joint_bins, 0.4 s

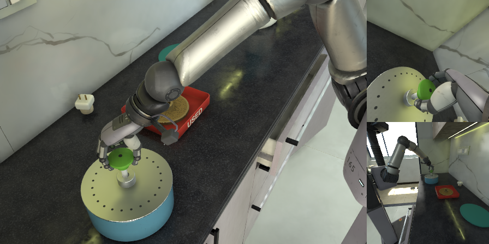R joints 152 -1 11 98 -21 -17 23, 576 -69 978, 3 3 -100, 100 7 3, 31, tips 13 15 104, 20 61 105, 5 56 105, -8 36 47. Torso joints 690. Base. Camera 467 378 1492, -3 -73 -68, -100 7 -3

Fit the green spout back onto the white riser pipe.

129 128 128 128 128 127 128 136 127 114 129 129 139 129 128 140 130 128 128 128 128 128 128 128
